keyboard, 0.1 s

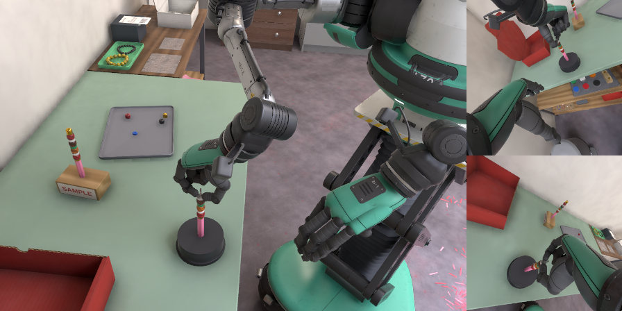R -36 481 456, 0 100 -3, -89 1 46, 2, tips 18 34 106, 19 57 108, 7 45 64, -10 42 57, -22 41 52. L 187 471 371, -1 100 0, 97 1 23, 96, tips 15 12 123, 21 -106 124, 4 -106 125, -13 -107 122, -28 -104 102. Camera 617, 3 64 77, 100 -5 0

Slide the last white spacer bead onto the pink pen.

R> z2 thumb 0 -1 0 index 0 1 0
